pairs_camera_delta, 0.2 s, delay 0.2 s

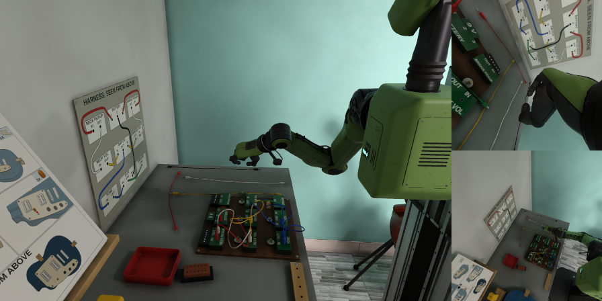R 68 54 1115, -5 52 85, -99 -12 2, 10, tips 18 29 106, 17 65 108, 6 44 74, -10 40 66. Base. Camera 1412, -2 -92 -38

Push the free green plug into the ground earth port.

position x=+0 y=+33 z=+14 rotation rx=+0.2 ry=+0.2 rz=+0.1 grip=+1 thumb thumb_x=+0 thumb_y=+0 thumb_z=+0 index index_x=+0 index_y=+0 index_z=+0 middle middle_x=+0 middle_y=+0 middle_z=+0 ring ring_x=+0 ring_y=+0 ring_z=-1 | base forward=+0 left=+0 turn_left=+0.0
